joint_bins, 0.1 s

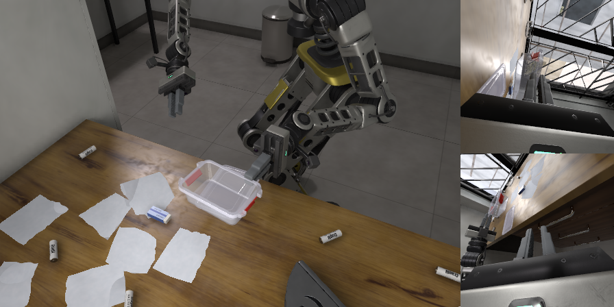R joints 82 14 -113 86 -47 -1 -10, 483 148 408, 26 87 -41, 67 -47 -57, 16. L joints -26 17 25 124 140 30 152, 384 502 452, 79 61 0, 0 0 100, 6. Torso joints 298. Camera 573 1011 1007, -20 -72 -67, -95 30 -3

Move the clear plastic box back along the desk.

123 125 128 126 134 122 133 46 137 122 129 124 121 136 127 1 129
